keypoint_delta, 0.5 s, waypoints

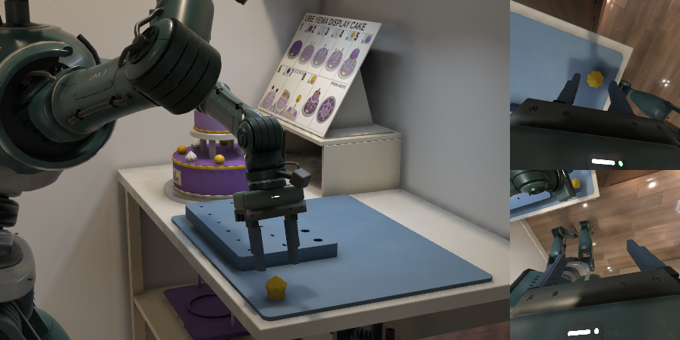R -102 182 1153, 0 100 0, 36 0 -93, 110. L 33 486 1255, 12 97 -22, -89 1 -45, 52. Base. Camera 557, 0 26 97, 100 1 0

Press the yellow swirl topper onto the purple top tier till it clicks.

R500500500 L497535500
